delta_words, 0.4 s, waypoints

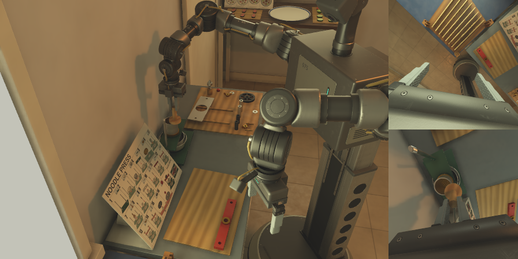R -124 906 1332, 1 100 -1, 94 -1 -35, 18. L 143 697 571, 0 100 0, -31 0 95, 110. Base. Camera 1168, -2 61 79, 100 4 0

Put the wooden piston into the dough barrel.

R left 22 down 5 away 27 tipaway 0 close 18 L right 0 B500500500
